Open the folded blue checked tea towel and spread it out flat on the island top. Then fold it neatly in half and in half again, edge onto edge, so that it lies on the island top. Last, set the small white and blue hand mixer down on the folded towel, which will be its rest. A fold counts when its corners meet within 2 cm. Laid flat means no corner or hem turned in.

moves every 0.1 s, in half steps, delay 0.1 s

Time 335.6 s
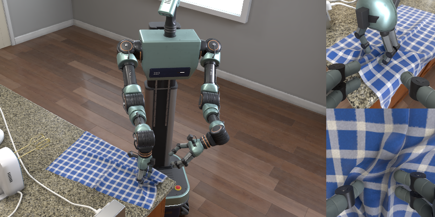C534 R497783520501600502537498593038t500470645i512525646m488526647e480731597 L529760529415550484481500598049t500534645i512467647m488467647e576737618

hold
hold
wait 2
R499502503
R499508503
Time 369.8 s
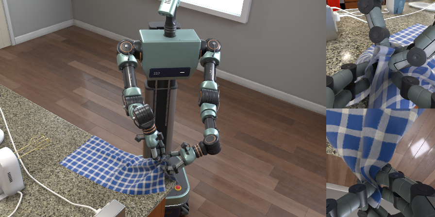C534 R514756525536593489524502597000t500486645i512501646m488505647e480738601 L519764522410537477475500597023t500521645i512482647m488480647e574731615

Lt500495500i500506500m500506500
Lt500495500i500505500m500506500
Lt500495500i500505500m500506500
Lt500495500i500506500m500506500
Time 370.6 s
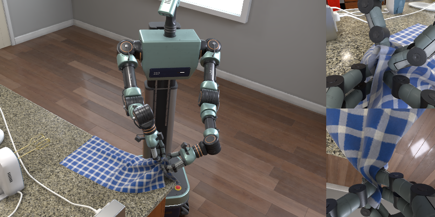C534 R514756525536593489524502597000t500486645i512501646m488505647e480738601 L519764522410537477475500597001t500511646i512492648m488493647e574731615

Lt500499499i500508498m500506499
Lt500495498i500506498m500504498
Lt500489495i500510496m500508496
Lt500484493i500513494m500511495
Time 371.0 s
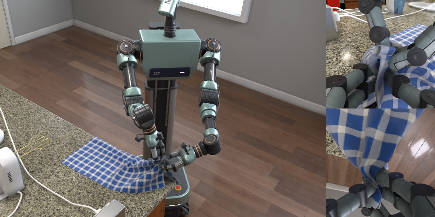C534 R514756525536593489524502597000t500486645i512501646m488505647e480738601 L519764522410537477475500597001t500511647i512493649m488494648e574731615

Lt500482492i500515493m500513494
hold
hold
hold
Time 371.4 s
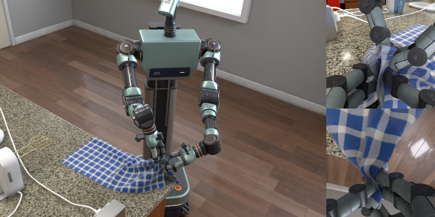C534 R514756525536593489524502597000t500487645i512501647m488505647e480738601 L519764522410537477475500597000t500510646i512493649m488495647e574731615

hold
hold
hold
hold
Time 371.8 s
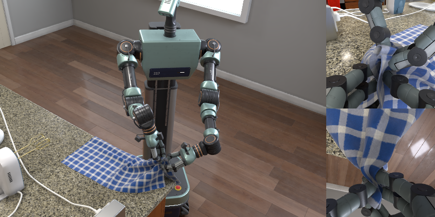C534 R514756525536593489524502597000t500487645i512501647m488505647e480738601 L519764522410537477475500597000t500510646i512493649m488495647e574731615

hold
Rt500509497i500493497m500493497
Rt500499499i500506500m500504499
Rt500486500i500518500m500520500
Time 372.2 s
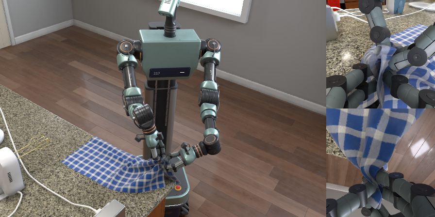C534 R514756525536593489524502597000t500487645i512501647m488506647e480738601 L519764522410537477475500597000t500510646i512492649m488495647e574731615

Rt500479501i500531500m500525500
Rt500478501i500527500m500523500
Rt500489501m500513500
hold
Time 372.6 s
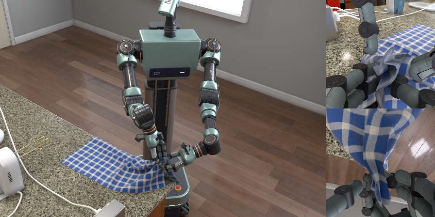C534 R514756525536593489524502597046t500467645i512529647m488530647e480738601 L519764522410537477475500597000t500510646i512493648m488495647e574731615

Ri500502500
Rt500501500
hold
R500496504
R499494503
R497488504499500498500
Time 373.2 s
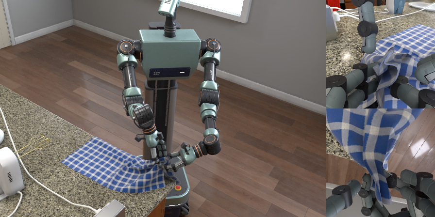C534 R514756525536593489524502597050t500466646i512533647m488533647e480738601 L519764522410537477475500597000t500510646i512493648m488495647e574731615

R496478502495502494500
R491470504490504489500
R477460511488506484500
R454460520486508480500
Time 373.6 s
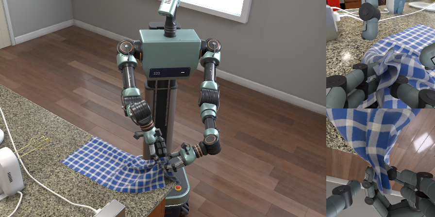C534 R513751525541590484526506596050t500466646i512533647m488533647e478739601 L519764522410537477475500597000t500510646i512493648m488495647e574731615

R430470534488508484500
R412482547491508491500
R406490554494508496500
R407496556498508501500
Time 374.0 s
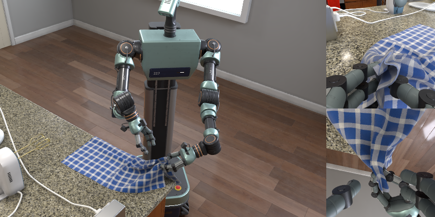C534 R497745532548584473533511594050t500466646i512533647m488533647e462747606 L518764522410537477475500597000t500510646i512493648m488495647e574731615

R410502557501508506500
R412508561504506509500
R414512562509506514500
R418512560511506517500
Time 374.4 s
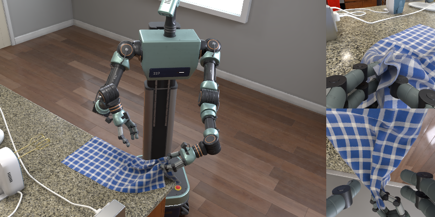C534 R477747545542586472538512592050t500466646i512533647m488533647e438751616 L518764522410537477475500597000t500510646i512493648m488495647e574731615

R420514559511508519500
R421518561514508520500
R421520561517508521500
R421524563519508522500
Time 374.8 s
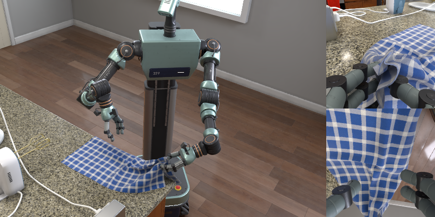C534 R459751558528594478542509590050t500466646i512533647m488533647e417745626 L518764522410537477475500597000t500510646i512493648m488495647e574731615

R423530562521508521500
R427534560521510521500
R428540562522510523500
R435546558519508520500
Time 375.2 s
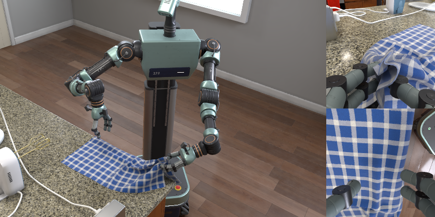C534 R442758571511599492547502588050t500466646i512533647m488533647e400733638 L518764522410537477475500597000t500510646i512493648m488495647e575731615

R442552550516508514500
R452552543512506512500
R469548533507504505500
R484536521
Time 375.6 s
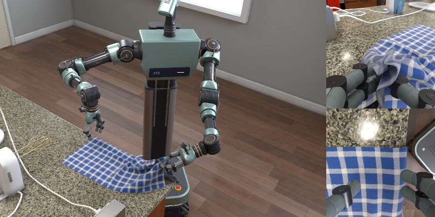C534 R430770581500600502551498586050t500466646i512533647m488533647e389717647 L518764522410537477475500597000t500510646i512493648m488495647e575731615

R492516511500502500500
hold
hold
R500498504
hold
